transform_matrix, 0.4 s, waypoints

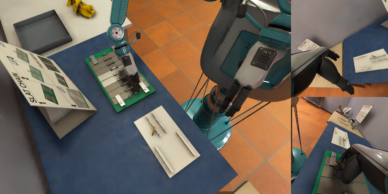R 266 -412 53, -13 16 -98, 74 67 1, 0, tips 18 36 106, 20 52 108, 7 44 66. L 341 -58 322, 0 0 -100, -100 0 0, 96, tips 15 12 123, 21 -106 124, 4 -106 125. Base. Camera 644 -133 702, -42 -26 -87, -50 87 -2
right matrix: -0.660 0.739 -0.133 0.266 0.721 0.673 0.165 -0.412 0.211 0.013 -0.977 0.053; gripper: 0.000; thumb: 0.018 0.036 0.106; index: 0.020 0.052 0.108; middle: 0.007 0.044 0.066
left matrix: 0.000 -1.000 0.000 0.341 -1.000 0.000 0.000 -0.058 0.000 0.000 -1.000 0.322; gripper: 0.096; thumb: 0.015 0.012 0.123; index: 0.021 -0.106 0.124; middle: 0.004 -0.106 0.125
base: 0.000 0.000 0.000

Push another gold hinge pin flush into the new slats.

right matrix: -0.841 0.512 -0.176 0.229 0.498 0.859 0.121 -0.488 0.213 0.014 -0.977 0.022; thumb: 0.018 0.040 0.104; index: 0.020 0.048 0.105; middle: 0.007 0.044 0.065
left matrix: 0.000 -1.000 0.000 0.341 -1.000 0.000 0.001 -0.058 -0.001 0.000 -1.000 0.322
